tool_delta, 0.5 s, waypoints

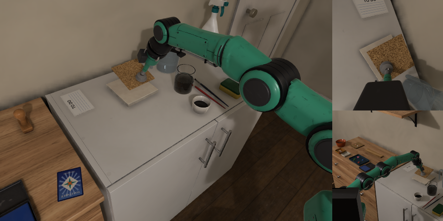R -54 513 698, -31 88 35, -27 -44 86, 0. Camera 1431, 7 70 72, 100 -9 0

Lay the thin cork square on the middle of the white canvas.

R493476551501500500500
